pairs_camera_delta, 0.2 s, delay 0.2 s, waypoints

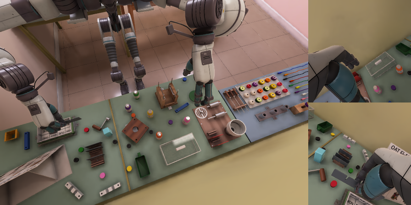R -436 96 646, 0 42 91, 33 86 -40, 0, tips 22 48 152, 30 66 154, 6 67 154. L 151 -61 544, 0 42 91, -27 -87 41, 119, tips 22 14 152, 30 -130 154, 6 -130 154. Base. Camera 767, 0 -42 -91

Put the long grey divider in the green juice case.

R: position x=-51 y=+4 z=+6 rotation rx=-0.3 ry=+0.1 rz=-0.1 thumb thumb_x=+2 thumb_y=+14 thumb_z=-5 index index_x=-1 index_y=-11 index_z=-4 middle middle_x=+0 middle_y=-4 middle_z=-2 | L: position x=+0 y=+1 z=+0 rotation rx=+0.1 ry=+0.1 rz=+0.0 | base forward=+1 left=+0 turn_left=+0.0
